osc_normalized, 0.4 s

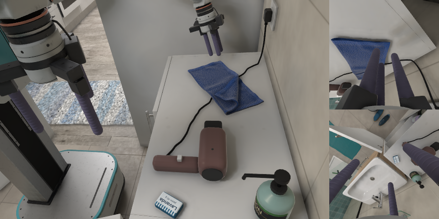R 565 -346 286, 0 0 -100, 0 100 0, 116. L 819 272 63, 27 -19 -94, 65 76 3, 33. Camera 818 -636 563, -21 73 -65, 98 16 -13

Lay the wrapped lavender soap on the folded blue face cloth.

[0.000, -0.002, -0.001, 0.000, 0.000, 0.000, -1.00, -0.039, -0.356, 0.142, 0.206, -0.157, -0.334, 0.24]
